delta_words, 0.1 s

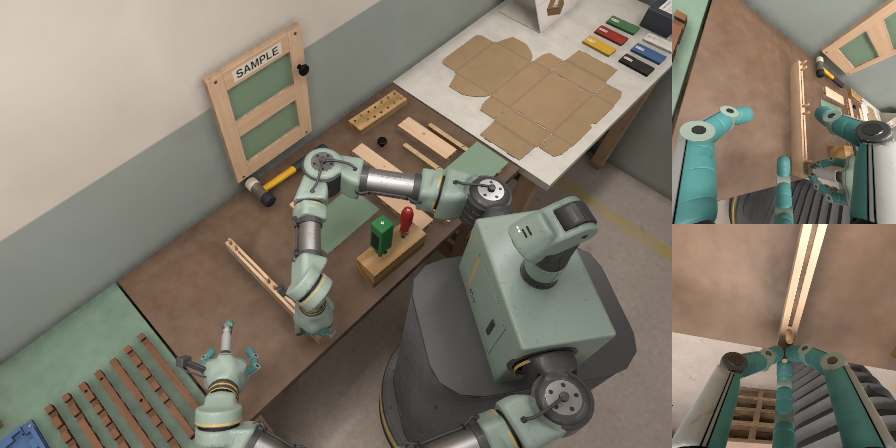R -81 1165 443, 0 100 1, 90 0 43, 3, tips 0 -9 146, 9 5 145, -8 5 146. L -263 1064 373, -13 57 81, 7 -81 58, 78, tips 0 47 147, 41 -24 147, -40 -24 146. Base. Camera 1233, -3 84 54, 100 3 0

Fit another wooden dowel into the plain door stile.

R down 3 away 1 tipaway 0 open 3t500497500i502501500m498501500 L right 0 tipaway 0 close 1t500500500i500500500m500500500 B500500500
